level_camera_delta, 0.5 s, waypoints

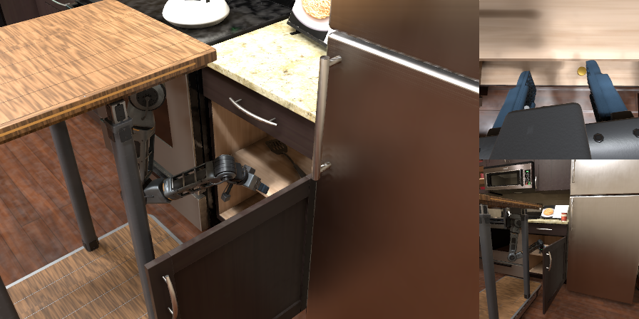R 35 1161 1420, 49 74 46, 75 -10 -65, 59. Camera 1518, -2 59 81, 100 3 0

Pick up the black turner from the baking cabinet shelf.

R625504616502432492493
